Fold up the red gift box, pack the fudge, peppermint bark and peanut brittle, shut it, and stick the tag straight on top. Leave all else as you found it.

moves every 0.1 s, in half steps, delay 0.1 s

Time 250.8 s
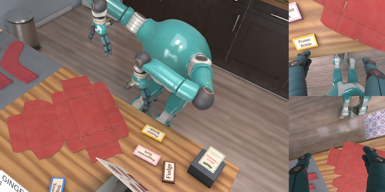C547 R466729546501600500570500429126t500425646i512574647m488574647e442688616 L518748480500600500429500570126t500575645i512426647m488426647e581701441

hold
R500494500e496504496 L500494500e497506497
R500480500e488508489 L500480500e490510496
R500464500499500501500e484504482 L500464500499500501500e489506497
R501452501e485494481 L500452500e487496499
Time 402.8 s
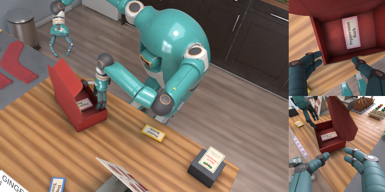C547 R420736531519564426403500475035t500473645i512526646m488526646e443687641 L474753471487599495469500595076t500547645i512454647m488455647e544711436

L590508456500530500500
L597512467500530500500
L598512473500530500500
L601512475501530498500
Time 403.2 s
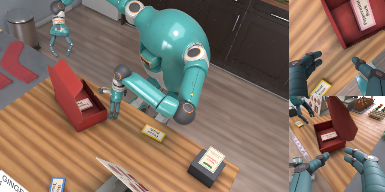C547 R420736531519564426403500475035t500473645i512526646m488526646e443687641 L493755461486599499491500600076t500547645i512454647m488455647e566711428

L600512477501530498500
L598514475500532500500
L598514475498532499500
L601512475500530497500
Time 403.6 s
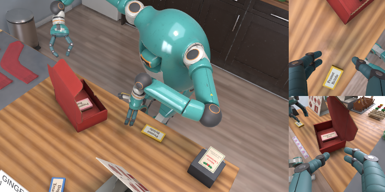C547 R420736531519564426403500475035t500473645i512526646m488526646e443687641 L515757456486599502514500599076t500547645i512454647m488455647e592707426

L601512475501530498500
L598512475502530501500
L589510478500528500500
L570508482500522500500
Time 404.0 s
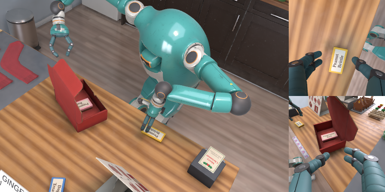C547 R420736531519564426403500475035t500473645i512526646m488526646e443687641 L537760451487599505536500593076t500547645i512454647m488455647e617691434

L544506489500514500500
L521502493
hold
hold
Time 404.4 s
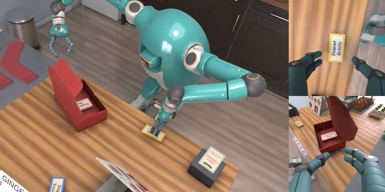C547 R420736531519564426403500476035t500473645i512526646m488526646e443687641 L547761448487599506547501588076t500547645i512454647m488455647e625678442

hold
L498522499500502500500
L498544499
L500554500501502498500
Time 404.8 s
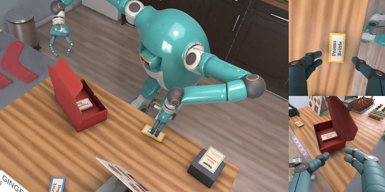C547 R420736531519564426403500475035t500473645i512526646m488526646e443687641 L547764448488599506548500588076t500547645i512454647m488455647e624679442

L498552499
L500552500
L500548500
L500530500
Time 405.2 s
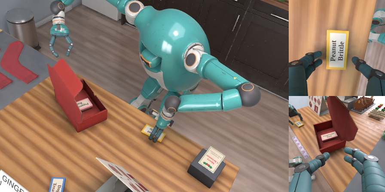C547 R420736531519565426403500475035t500473645i512526646m488526646e443687641 L547776448489599507548500588076t500547645i512454647m488455647e622686437

hold
Lm500499500
hold
Lt500496500i500504500m500504500
Lt500495500i500505500m500506501
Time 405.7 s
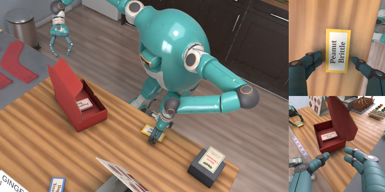C547 R420736531519565426403500475035t500473645i512526646m488526646e443687641 L547778448488599506548501588076t500547645i512454647m488455646e622689437

Lt500495500
Lt500495500i500505500
Lt500495500i500505500m500505500
L502504504t500495500i500505500
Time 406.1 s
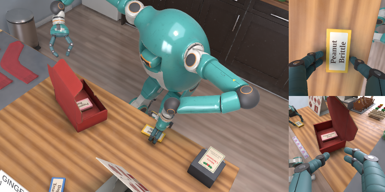C547 R420736531519565426403500475035t500473645i512526646m488526646e443687641 L547778447488599505548501588067t500542645i512459647m488456647e622689437

L502504504503500500500t500495500i500505500m500501500
Lt500495500i500505500
Lt500495500i500505500
Lt500498500i500502500m500503501
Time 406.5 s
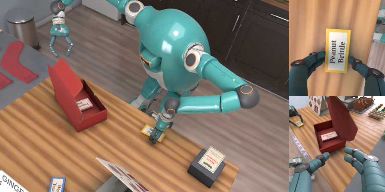C547 R420736531519565426403500475035t500473645i512526646m488526646e443687641 L547778448488599505548501588060t500537646i512464647m488456646e622689437

Lt500495499i500505499m500507500
Lt500490498i500509498m500510500
L502496501m500511500
L502460501t500489498i500511498m500511500
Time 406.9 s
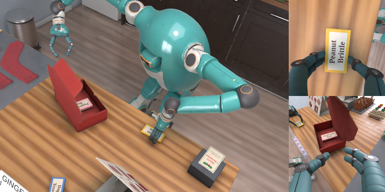C547 R420736531519565426403500475035t500473645i512526646m488526646e443687641 L547778448488599505548501588057t500535645i512464647m488457646e622689437

L500418500501498498500t500489498i500514498
L490398503500486500500
L477402507500472503500
L446428514500464503500
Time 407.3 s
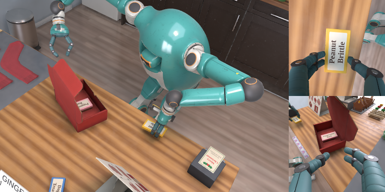C547 R420736531519564426403500475035t500473645i512526646m488526646e443687641 L546763448488599505544501590053t500534645i512464647m488463646e624680441

L418458520502464501500e436586439
L401482522502462501500
L399494525499462502500
L398500526499462502500
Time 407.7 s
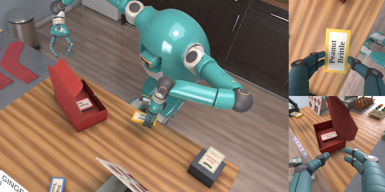C547 R421736531519565426403500475035t500473645i512526646m488526646e443687641 L531753452485599503519500598053t500534645i512464647m488463646e612694431

L398502526500462503500
L398502526499462504500
L398502526499462504500
L399500528500462503500
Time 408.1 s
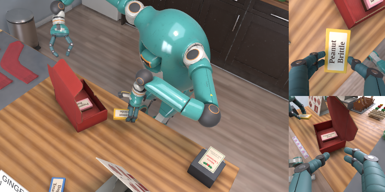C547 R420736531519565426403500476035t500473645i512526646m488526646e443687641 L508753457483599497490501599053t500534645i512464647m488463646e584709425

L399500528500462503500
L402502535500462503500
L405502543498464503500
L413500556498464503500
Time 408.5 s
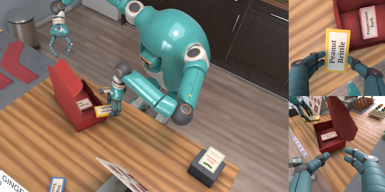C547 R420736531519565426403500476035t500473645i512526646m488526646e443687641 L487753463483598493462500593053t500534645i512464647m488463646e558714430

L423500569500466503500e405486550
L432502576500480503500e415474550
L437500580e422480553
L450502567
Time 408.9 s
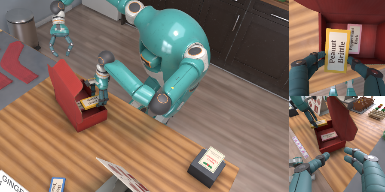C547 R420736531519565426403500476035t500473645i512526646m488526646e443687641 L469753477484598488443501582053t500534645i512464647m488463646e537711441

L462498552
L482500526
hold
hold
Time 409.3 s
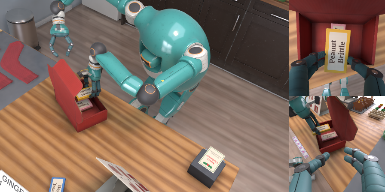C547 R420736531519565426403500475035t500473645i512526646m488526646e443687641 L461754489484598488443500582053t500534645i512464647m488463646e527710449

hold
L500500500
L491506493501498498500
L474518482
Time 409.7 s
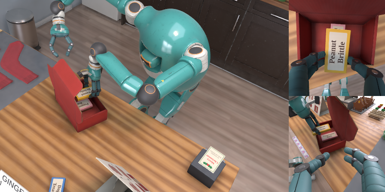C547 R420736531519565426403500475035t500473645i512526646m488526646e443687641 L461754489483598488443500582053t500534645i512464647m488463646e527710449

L466530476502500497500
L467538477504502495500
L474544482505500494500
L480548487504500495500
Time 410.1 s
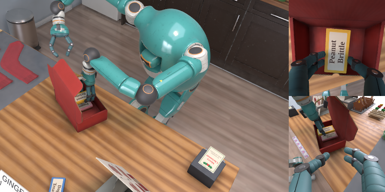C547 R420736531519565426403500476035t500473645i512526646m488526646e443687641 L455760484486599490442500582053t500534645i512464647m488463646e525712451

L486542492502500497500
L492528497
L498516499
L502514501
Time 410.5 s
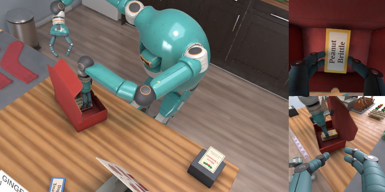C547 R420736531519565426403500475035t500473645i512526646m488526646e443687641 L451768482489599492442500582053t500534645i512464647m488463646e524716453

L502510501
hold
hold
L500502500t500494499i500506499m500503499
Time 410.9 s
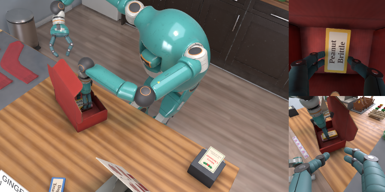C547 R420736531519565426403500476035t500473645i512526646m488526646e443687641 L452770482489599492442500582054t500534645i512464647m488463646e524717453

Lt500499500i500501500m500500501
Lt500502500i500498500m500498500
Lt500503500i500497500m500497500
Lt500504500i500496500m500496500
Lt500506500i500496500m500496500
Lm500499500
Li500499500
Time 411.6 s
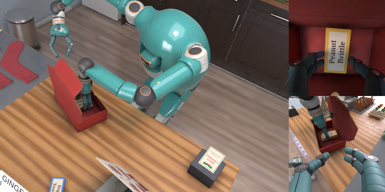C547 R420736531519565426403500475035t500473645i512526646m488526646e443687641 L452770482489599492442500582062t500539645i512460647m488459647e524717453

L512480507
L534444519
L554422515499504504500
L568426495500512510500
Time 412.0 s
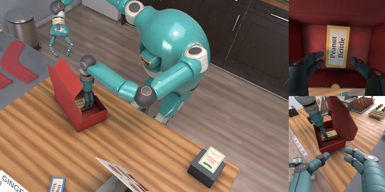C547 R420736531519564426403500475035t500473645i512526646m488526646e443687641 L455765484489599492442500581066t500542645i512459647m488459647e525715451

L572446463500516513500
L569474435500518513500
L566492417500518513500
L565496411500518513500
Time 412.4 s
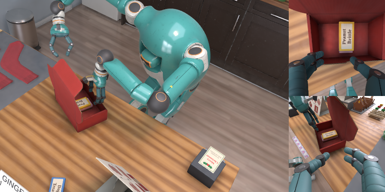C547 R420736531519564426403500475035t500473645i512526646m488526646e443687641 L469753478479598493451496587066t500542645i512459647m488459647e540711438

L563492410499518514500
L560488407499518514500
L544488428500512510500
L519494466501506506500
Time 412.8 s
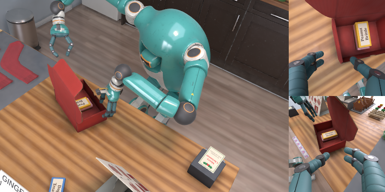C547 R420736531519564426403500475035t500473645i512526646m488526646e443687641 L483751458468595496464492593066t500542645i512459647m488459647e567710427

hold
L497500500
hold
hold
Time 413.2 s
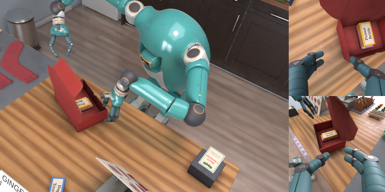C547 R420736531519564426403500476035t500473645i512526646m488526646e443687641 L485751454465594497467490594066t500542645i512459647m488459647e573710426

R481506475496502499500 L490496487500510510500t500496500i500504500m500504500
R461514449491506498500 L479490476500522520500t500488500i500512500m500512500
R453520437490506497500 L475488467499528524500t500488500i500512500m500512500
R451518439490506497500e470526448 L476488469499528524500t500489500i500511500m500511500
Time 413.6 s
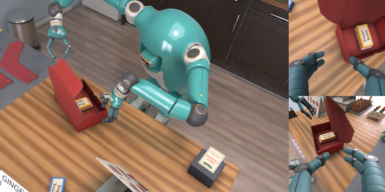C547 R417737526518562424403500477035t500473645i512526646m488526646e440690637 L483749451459591500475489596059t500538645i512463647m488463647e576710426

R452518442488506499500 L476488469499528524500t500491499i500507499m500507499
R456514445490506500500 L476488469499528524500t500497500i500503500m500503500
R473512466493504499500 L476488469499528524500t500490497i500508498m500508498
L474488469499528524500t500481494i500515496m500515496
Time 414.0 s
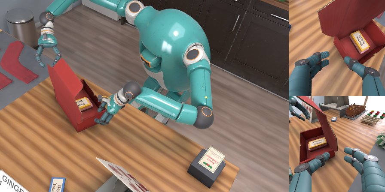C547 R407741513516556419402500481035t500473645i512526646m488526646e434696626 L477747445444583509499488599036t500526645i512473646m488473646e582712426

R500500500500502500500 L475488470499528524500t500502500i500500501m500500501
L475488470500528526500t500508503i500495502m500495502
R500500500 L475488467500528526500i500492502
L474490465499528524500
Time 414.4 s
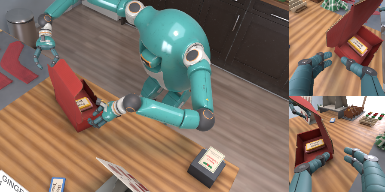C547 R405742511515555418402500482035t500473645i512526646m488526646e433697625 L472744438434572522521490597027t500522644i512478646m488478646e584717426

L473488466499528524500
L475490470499526524500
L479492476497522520500
L485494480498516516500
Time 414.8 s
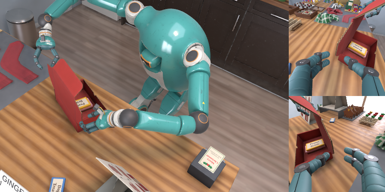C547 R405742512515555418402500482035t500473645i512526646m488526646e433697625 L466741431428559536542496591036t500527646i512474646m488474647e579723427

L490494490498510509500
hold
hold
hold
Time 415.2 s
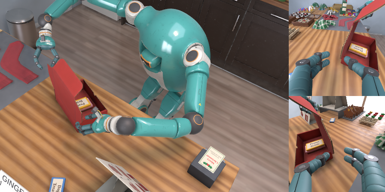C547 R405742511515555418402500482035t500473645i512526646m488526646e433697625 L464740429427555542550500587036t500527646i512474646m488474647e575725428

R509500489 L494502511
R517500475 L485502522
R521500470 L482500529
R521500470 L482500529
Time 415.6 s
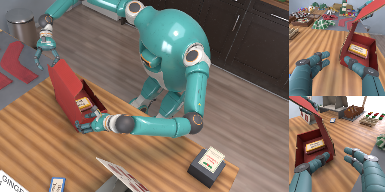C547 R407742509515555418402500482035t500473645i512526646m488526646e433697623 L462740431427555541550500587036t500527646i512474646m488474647e574725428

R521500473 L483500528
R520500475 L485500526
R514500483 L490500515
R505500494 L496500505
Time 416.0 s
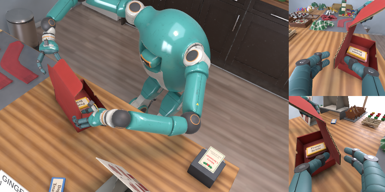C547 R412742503515555418402500482035t500473645i512526646m488526646e432698620 L459740437427555541550500587036t500527646i512474646m488474647e572726429

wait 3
L500500500
hold
R499500502
hold
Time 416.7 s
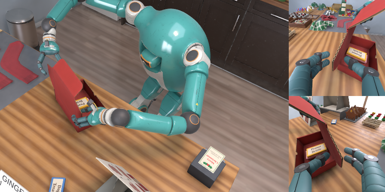C547 R412741502515555418402500482035t500473645i512526646m488526646e432698620 L458740438427555541550500587036t500527646i512474646m488474647e572726429

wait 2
Rt500505500i500495500m500495500 Lt500494500i500505500m500506500
hold
Ri500495500 Lt500494499
Rt500504500i500495500m500495500 Lt500494499i500505500m500506499
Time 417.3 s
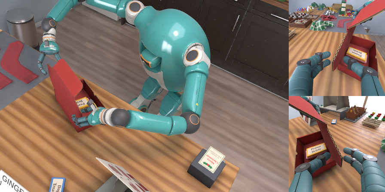C547 R412741502515555418402500482029t500476645i512523647m488523646e432698620 L458740438427555541550500587029t500523646i512477646m488478647e572726429

Rt500504500i500495500m500496500 Lt500494500i500505500m500506500
Rt500504500i500495500m500496500
Rt500504500i500495500m500495500 Lt500496500i500505500m500505500
Rt500504500i500495500 Lt500495500i500505500m500505500
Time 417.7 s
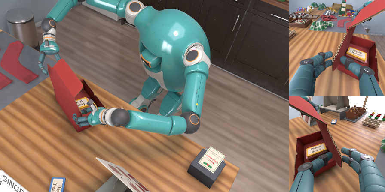C547 R412741502515555418402500482019t500481645i512518647m488518646e432698620 L458740438427555541550500587017t500517646i512482646m488484647e572726429

Rt500504500i500495500m500495500 Lt500495500m500505500
Rt500504500i500495500m500495500 Lt500495500i500505500m500505500
Rt500504500i500495500m500495500 Lt500495500i500505500m500505500
Rt500504500i500495500m500495500 Lt500500499i500505500m500503500
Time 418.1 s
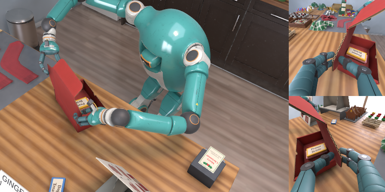C547 R412741502515555418402500482009t500486645i512512647m488513646e432698620 L458740438427555541550500587007t500512646i512487646m488489647e572726429

Rt500504500i500495500m500499500 Lt500500499i500505500m500501499
Rt500504500i500495500m500501500 Li500505500
Rt500503499i500498499m500496499 Lt500497499i500501499m500504498
Rt500508496i500495497m500491496 Lt500491496i500504497m500509497
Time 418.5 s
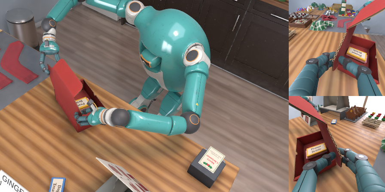C547 R412741502515555418402500482002t500489646i512507647m488511647e432698620 L458740438427555541550500587004t500512645i512493647m488490647e572726429

Rt500513493i500491495m500485494 Lt500485493i500508495m500513495
Rt500514493i500490495 Lt500484493i500509496m500514495
R503500502500506500500 L503500502501494498500
R511502506503518500500m500487495 L508500509500484497500
